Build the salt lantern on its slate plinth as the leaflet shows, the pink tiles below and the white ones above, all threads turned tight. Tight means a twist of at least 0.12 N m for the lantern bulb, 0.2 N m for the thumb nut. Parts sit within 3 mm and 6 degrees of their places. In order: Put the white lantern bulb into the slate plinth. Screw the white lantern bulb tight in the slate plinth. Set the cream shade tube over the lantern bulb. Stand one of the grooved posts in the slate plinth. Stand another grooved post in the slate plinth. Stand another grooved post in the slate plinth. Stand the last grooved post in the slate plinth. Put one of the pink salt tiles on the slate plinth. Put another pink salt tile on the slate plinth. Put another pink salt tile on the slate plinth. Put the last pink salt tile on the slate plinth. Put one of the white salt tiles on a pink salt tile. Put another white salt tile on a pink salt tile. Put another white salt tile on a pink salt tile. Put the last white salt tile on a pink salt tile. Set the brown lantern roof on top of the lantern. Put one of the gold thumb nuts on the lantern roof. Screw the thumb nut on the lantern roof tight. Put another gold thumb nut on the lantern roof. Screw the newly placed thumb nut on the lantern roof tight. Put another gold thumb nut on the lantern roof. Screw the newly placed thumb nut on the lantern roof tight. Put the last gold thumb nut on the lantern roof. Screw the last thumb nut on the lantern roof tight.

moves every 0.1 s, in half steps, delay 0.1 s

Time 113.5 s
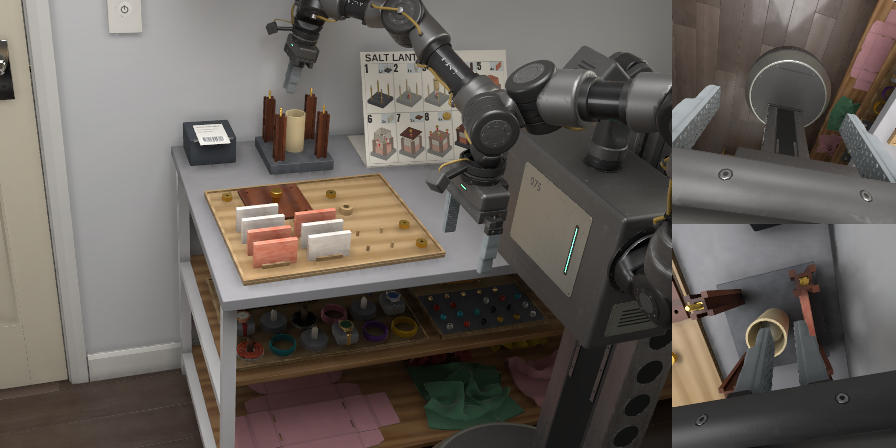C531 R480696741478597492468500595020e547631703 L563668524500600500466500594110e620586488

R530514376503498492510
R531522375502498491500
R530524374502498491500e520484503
R530524374502498491500e509476489
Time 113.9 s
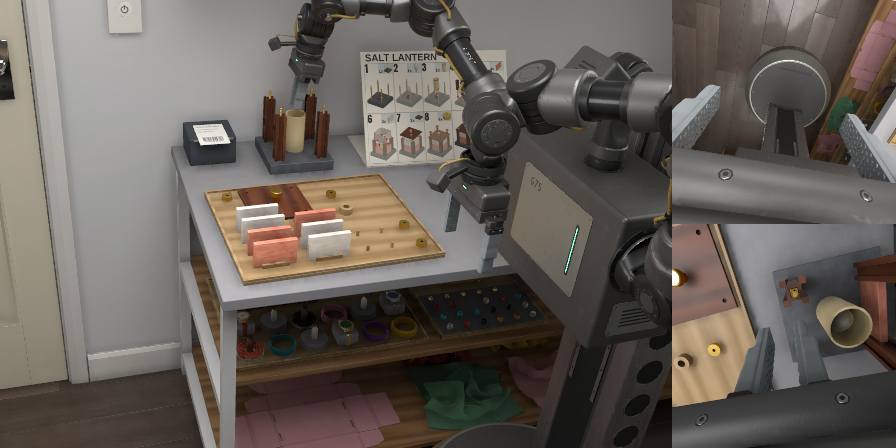C531 R486697716483598495467500594025e559626709 L563668525500600500466500594110e620586488

R531524372502498491500e495482484
R532524373502498491500
R531524375502498491500
R530524376500498490500
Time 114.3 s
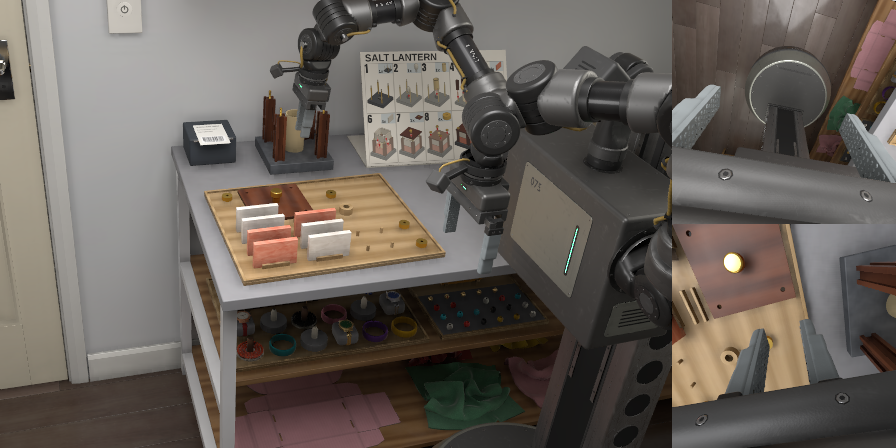C531 R492702689489599497466499594030e559622706 L563668524500600500466500594110e620586488

R530524374500498490500
R531524372502498491500e451490452
R531524375501500493500
R527524390501500493500
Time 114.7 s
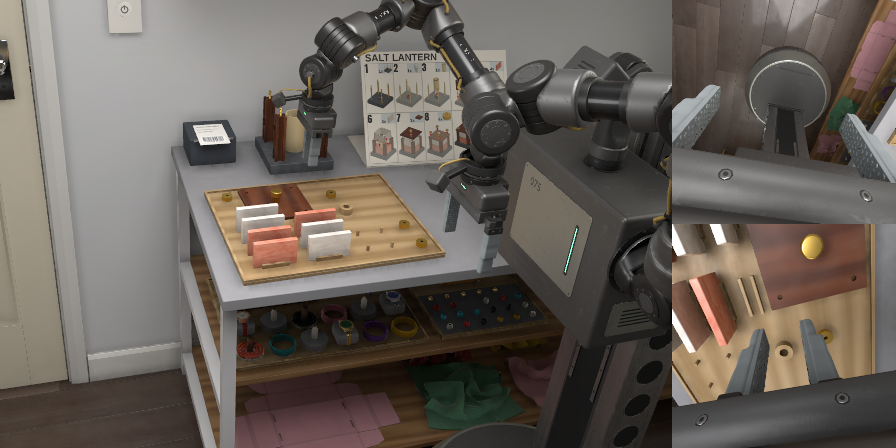C531 R498707663496600499465499594030e550619697 L563668524500600500466500594110e620586488

R521526410501498493500
R515532438
R509534469
R503524490
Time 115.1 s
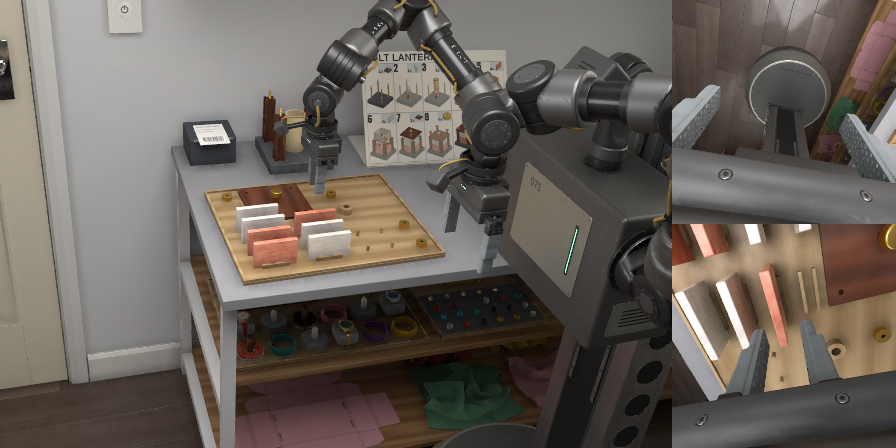C531 R502713644500600501464499593030e541617685 L563668524500600500466500594110e620586488

hold
R501500498
hold
hold
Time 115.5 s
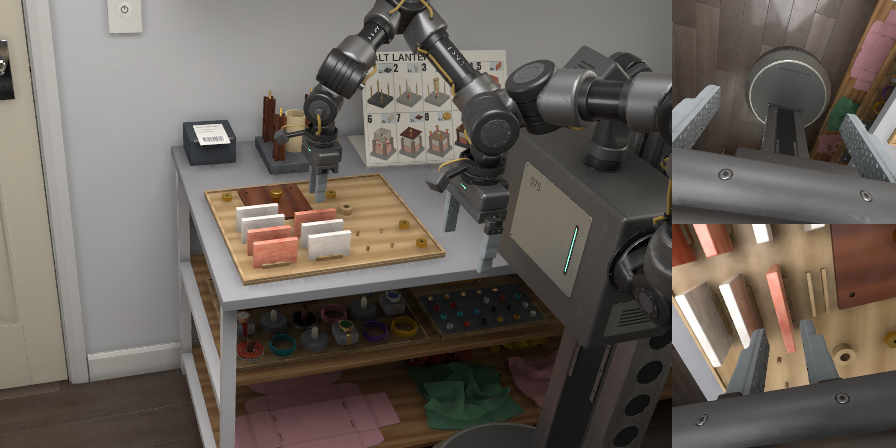C531 R502716643500600500464500593030e540618685 L563668525500600500466500594110e620586488

hold
R500516500
R500534500
R500550500
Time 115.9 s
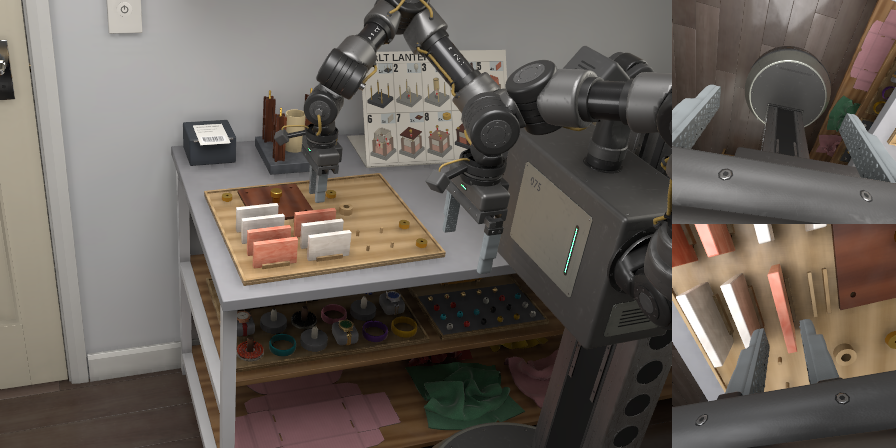C531 R502717643500600500464500593030e539619685 L563668524500600500466500594110e620586487

R500556500
R500548500
R500532500
R500514500
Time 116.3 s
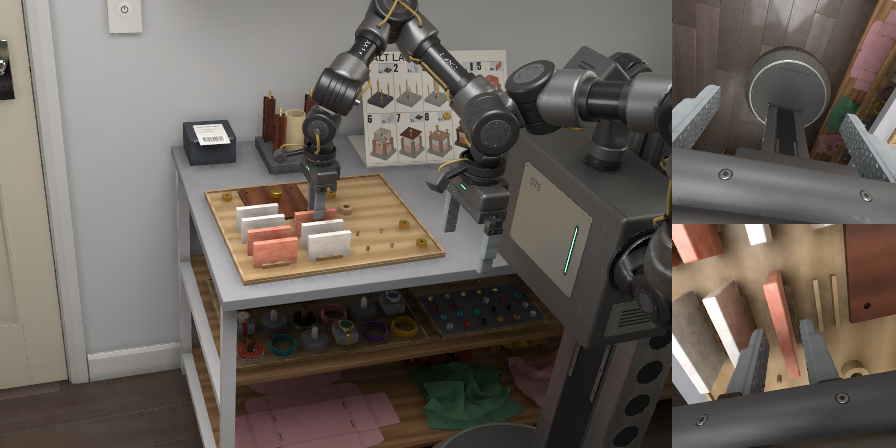C531 R502728643500600500464500593030e534624684 L563668524500600500466500594110e620586487

hold
R501500498
R501500498500500500470
R500500500
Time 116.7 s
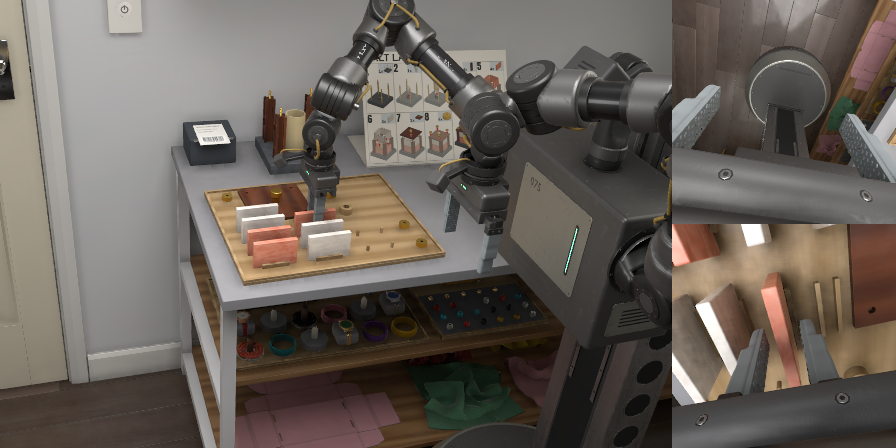C531 R502730642500600500464500593030e533626684 L563668524500600500466500594110e620586487

hold
hold
hold
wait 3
R500478500
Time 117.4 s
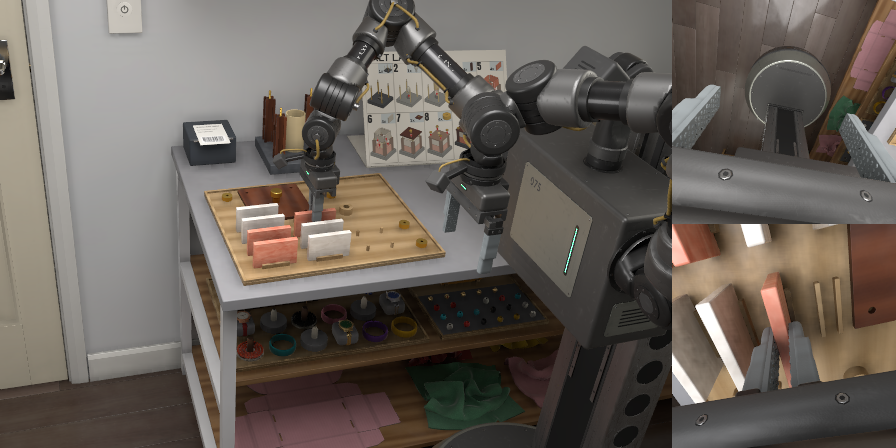C531 R502730643500600500464500593011e533626684 L563668524500600500466500594110e620586488

R502450501
R501416506500498500500
R501394516500494500500
R498390539500482500500
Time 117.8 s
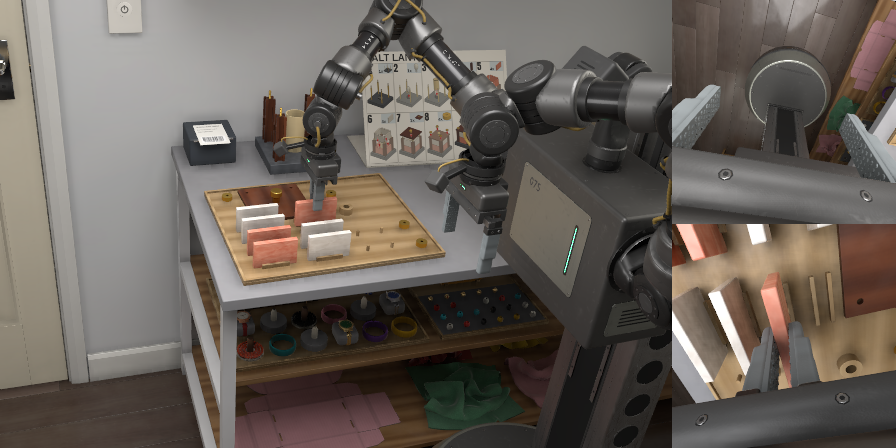C531 R502720643500600500464500593011e538620685 L562668525500600500466500594110e620586488

R497402566501470498500
R495426595501460498500
R494450612500452500500
R494466622500446500500
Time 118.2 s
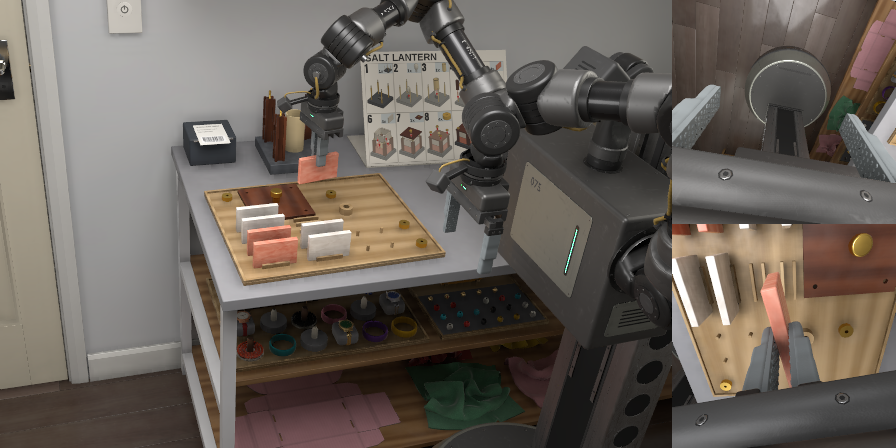C531 R502700656500600500446500584011e552613692 L563668524500600500466500594110e620586487

R493474626503444500500
R495476628503444500500
R493476626503446500500
R493476626502444501500
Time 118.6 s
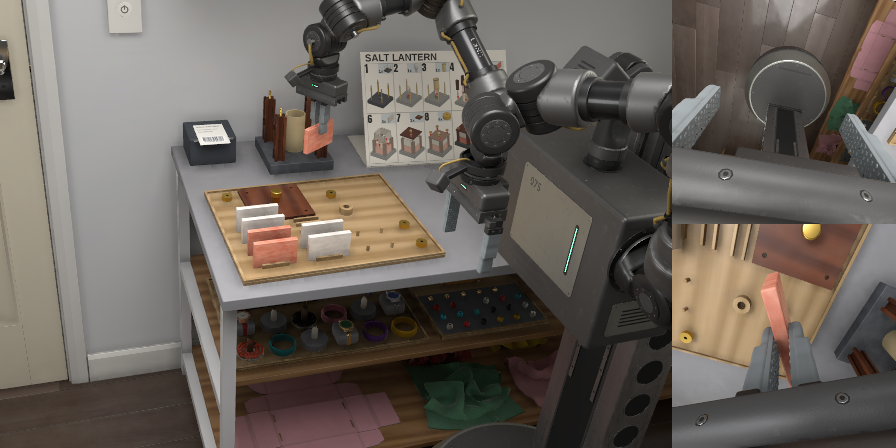C531 R501693682501600499417501556011e561612699 L563668525500600500466500594110e620586487

R493476626502444501500
R493476626503444502500
R493474626504444501500
R494474629503444500500
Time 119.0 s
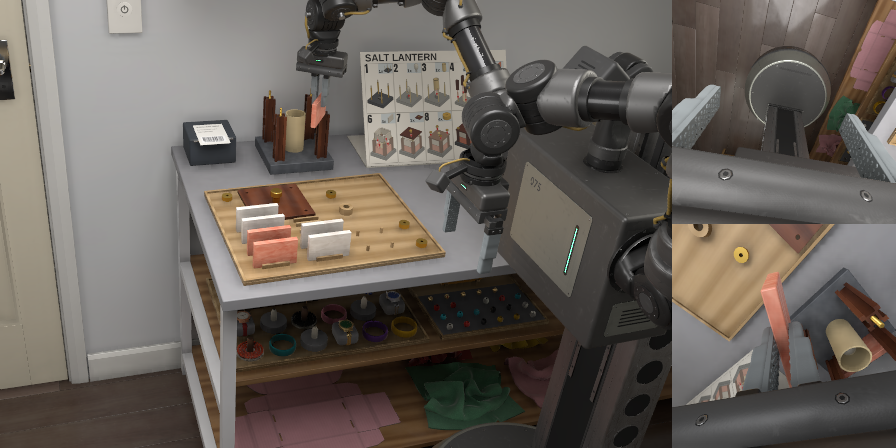C531 R500688709500600499402500518011e563611698 L563668525500600500466500594110e620586487

R493476626503446500500
R493482611502452501500
R494486589503462502500
R499502557504474501500
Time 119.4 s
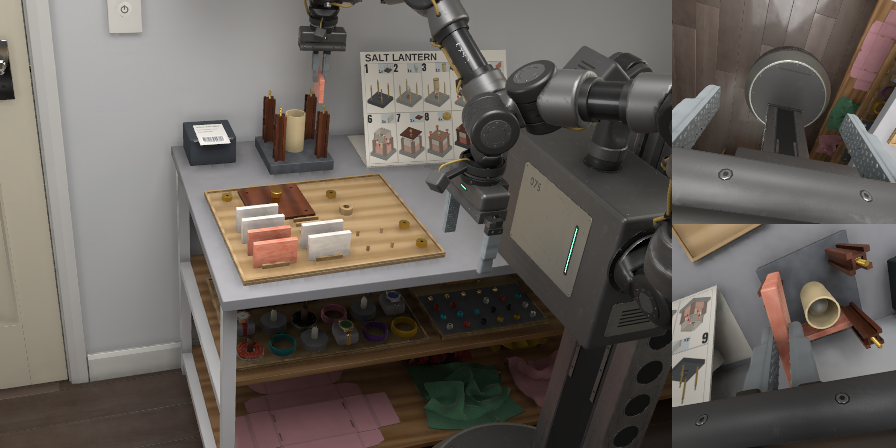C531 R499684734500600498402500480011e552613693 L563668525500600500466500594110e620586487

R501516528503486500500
R501514511
hold
R500498500
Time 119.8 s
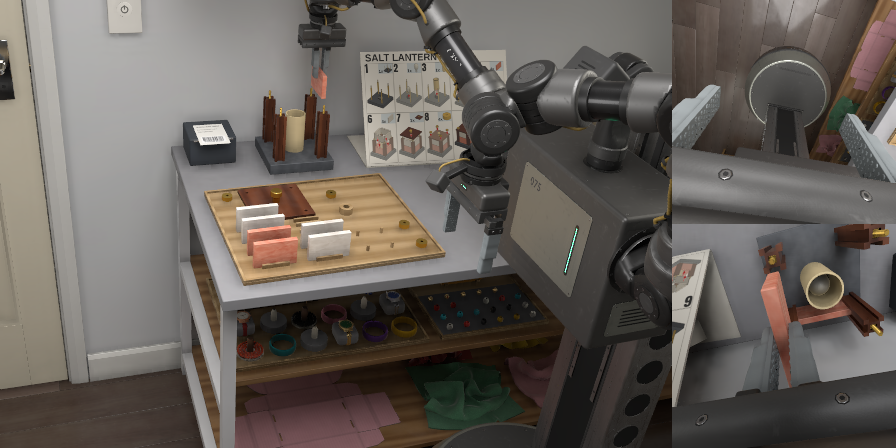C531 R498685743500600500405500467011e549617694 L563668525500600500466500594110e620586487

hold
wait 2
R501514498504500501500
R502528497509500505500
R502530497509500505500
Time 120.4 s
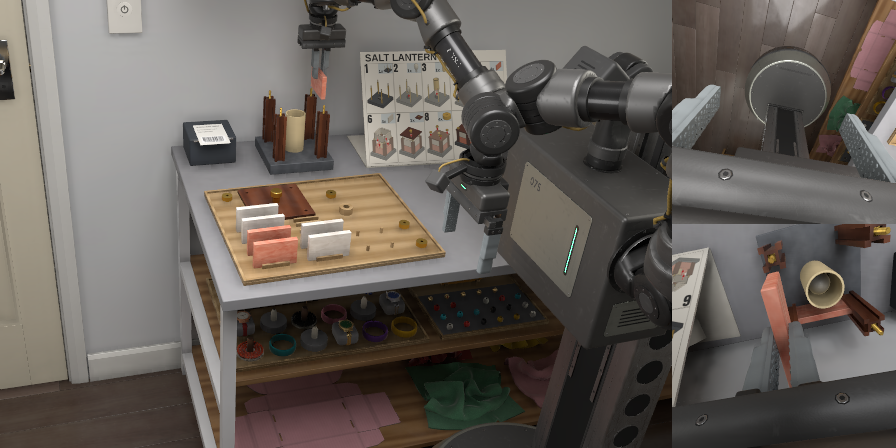C531 R498687743500600501405500467011e550617695 L563668524500600500466500594110e620586488

R501524498506500502500
R500518497
R500514497502500501500
R500510497
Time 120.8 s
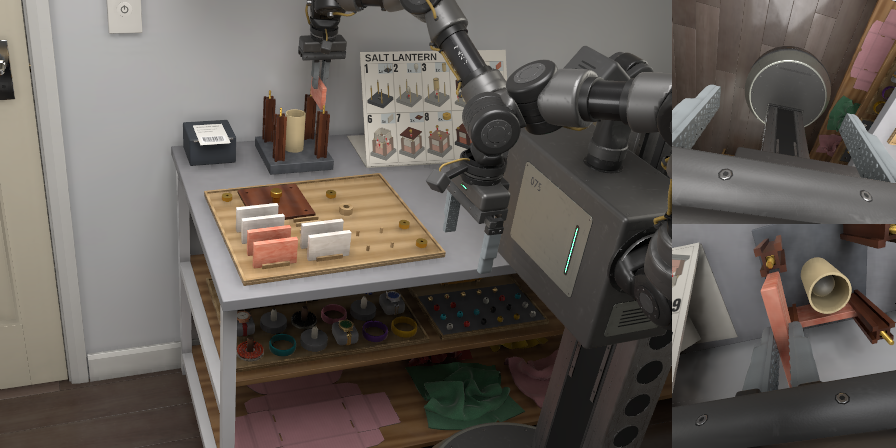C531 R499693742498600506405500468011e554617698 L563668525500600500466500594110e620586488

R502508497500500500500
R502506501492500497500
R499506504486500495500
hold
